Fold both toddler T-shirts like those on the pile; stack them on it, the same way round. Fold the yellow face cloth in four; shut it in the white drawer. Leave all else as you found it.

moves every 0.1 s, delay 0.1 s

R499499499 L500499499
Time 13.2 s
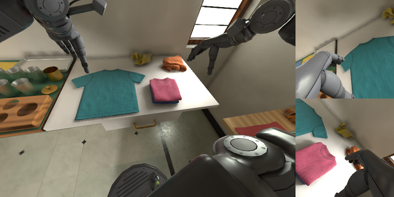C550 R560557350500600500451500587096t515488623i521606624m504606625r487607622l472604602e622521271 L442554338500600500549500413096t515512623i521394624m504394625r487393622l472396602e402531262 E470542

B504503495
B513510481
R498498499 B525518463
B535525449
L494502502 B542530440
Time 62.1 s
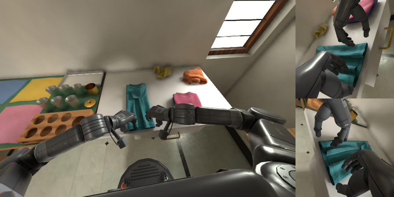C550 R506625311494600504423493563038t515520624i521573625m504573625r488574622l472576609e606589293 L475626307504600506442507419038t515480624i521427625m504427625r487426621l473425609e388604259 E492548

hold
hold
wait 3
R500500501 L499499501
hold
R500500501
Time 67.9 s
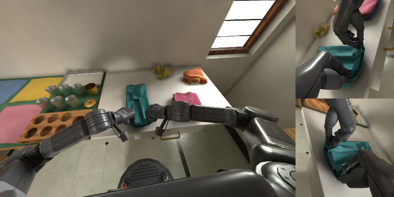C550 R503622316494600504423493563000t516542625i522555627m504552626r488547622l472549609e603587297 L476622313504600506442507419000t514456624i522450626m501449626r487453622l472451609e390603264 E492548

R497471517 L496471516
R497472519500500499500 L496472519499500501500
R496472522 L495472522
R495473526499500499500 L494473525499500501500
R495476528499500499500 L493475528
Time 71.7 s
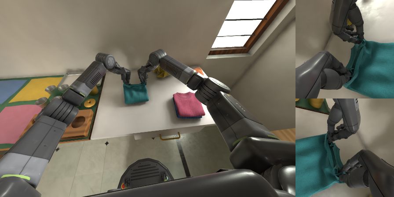C550 R492618387506600494423508563000t516543625i522555627m504552626r488547622l472549609e562574319 L462618384496600494442492419000t515455624i522449626m501449626r487453622l472451609e418581298 E492548

R499522513 L496522513
R500519510502500501500 L497519510502500499500
R500513507 L498514506
R500507503 L499507502
hold
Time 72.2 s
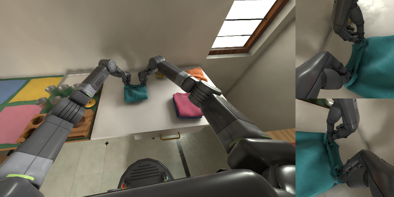C550 R491627392504600496423506563000t516543625i522555627m504552626r488547622l472549609e557577319 L461627389497600496442495419000t515455624i522449626m501449626r487453622l472451609e422582298 E492548

hold
hold
L500499499
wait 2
R502499497502501502500t505538477i497476488m501489493r500502500l500502500 L499499498502499499500t506464478i496523488m504511493r500498500l500498500
R503499495503501504500t502518490i499490495m500500497r499508500l499508501 L499498496504499498500t503485492i498508496m503501497r500491500l499493501
R503499495t500492498i499507498m500512499r499518500l499518501 L499499496503499498500t501510500i499490500m501488500r499479502l499482501
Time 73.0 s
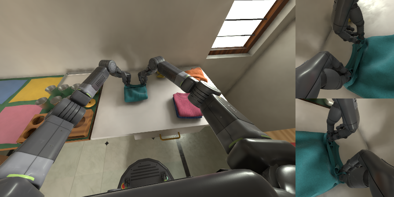C550 R491627392503600498423503564000t516543624i522555627m504553626r488548622l472550609e560578318 L460627388498600497443497418000t515454624i522449626m503448626r487452622l472450609e420584297 E492548

Rt499482500i499515500m500513499r500515500l500519500 Lt499521501i499484499m500484499r500485500l500481500
Rt500479501i498514499m500515500r501509499 L499499499t500524501i500481499m500485499r501492499
R500499499500501501500t499485502i499510500m500508501r501507500l501507499 L500499499501500500500t500517501i499488499m501491500r501494499
R501499498502502502500t500495501i500502500m500503501 L499498499503498498500t500506500i499496500m500498500l501497499e494501497
R502498499504504504500i500499500 L498498500505496497500t500500501i500501500r500496500
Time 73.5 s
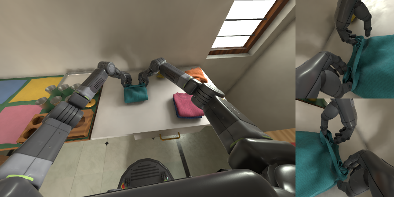C550 R492627391500600499424501565031t515524624i520570625m504569625r488566622l472570609e562580317 L460627388500600500443500418031t515476624i521430625m504430625r488434622l472430609e418585296 E492548

R501498506505506504500m500499500 L497498506505494497500t500496500i500499500m499500500r500501500l500501500
R500498515504508504500e496498502 L497499512504492497500t500490499i500501500m500501500r500503500l500503500
R499498520503509503500 L497499517503491498500t501485496i500505499m500503499r500503500
R499498519502509503500 L496498517503491498500t501487497
R500497511502507502500 L497496511503493499500t500494498i500504499r500502500l500502500
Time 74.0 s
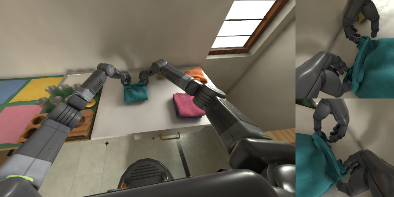C550 R492627398495600506432492573029t515525625i521569625m504568625r488568622l472571609e561579318 L459627394504600507454508412017t516465622i521433625m504432625r488434622l472432609e420585297 E492548

R502493505502504501500 L496493503502496499500t499512503i500498501m500499501r500497500l500497500
R503487500 L496487498
R505482498501501500500 L494482496501499500500i500497501
R505480498 L494480496
R506481497500499500500 L494482496500500500500t500501500
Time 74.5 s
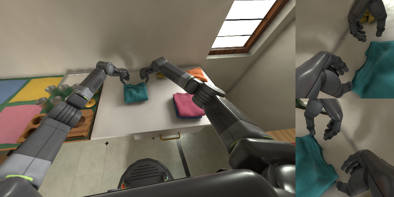C550 R493622400493599508437489577029t515525625i521569625m504568625r488568622l472571609e564577318 L456622396504599510459511409027t515474625i521432625m504432625r488431622l472430609e417584296 E492548

R506484496499497500500 L494484495499502500500
R507486495499495499500 L495486493499504500500
R507487493499493499500 L495487491499505501500
R507487491499492499500 L494488489499504501500
R507488489499493499500 L495488487499504500500
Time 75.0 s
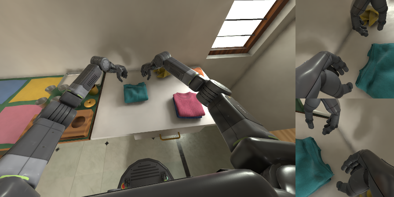C550 R496615398494600507431491572029t515525625i521569625m504568625r488568622l472571609e567575318 L453615393504600508455509411027t515474624i521432625m504432625r488431622l472429609e413582295 E492548

R508489487499493499500 L495489485499504500500
R508490485499493500500 L495490483499505501500
R509492485499493500500 L496491482499505501500
R507494487500494500500 L496493484
R506495490500496499500 L497495488499502500500
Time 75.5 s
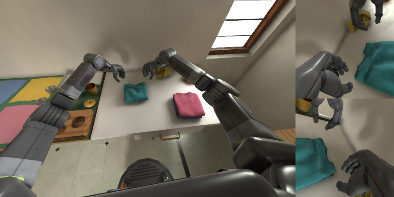C550 R500611392494600505423492563029t515525625i521569625m504568625r488568622l472571609e574575317 L451611385504600507448508415027t515474624i521432625m504432625r488431622l472429609e406583292 E492548

L499498493
R501498497 L500498497500501500500
hold
hold
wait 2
R500498499500499500500 L500499499 B500499500
